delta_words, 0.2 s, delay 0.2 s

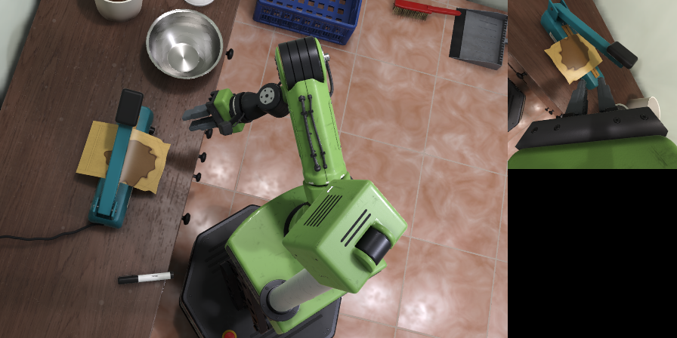R 75 1549 573, -78 63 -2, -54 -66 52, 22. Camera 1757, 14 95 28, 99 -14 0

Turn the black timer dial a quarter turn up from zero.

R left 5 down 51 away 5 tipnear 22 cw 19 tipleft 2
